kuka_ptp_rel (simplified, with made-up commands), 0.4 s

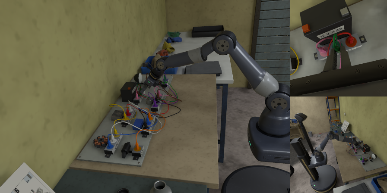R joints 11 50 57 8 35 -12, 763 -124 60, 64 -5 -77, -8 -100 -1, 12. Torso joints 392. Base. Camera 372 1089 684, 26 -85 -46, -96 -24 -11

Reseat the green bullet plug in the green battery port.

PTP_REL {A1 1.20, A2 0.81, A3 -1.53, A4 1.14, A5 0.88, A6 -1.80}
GRIP(0.2)
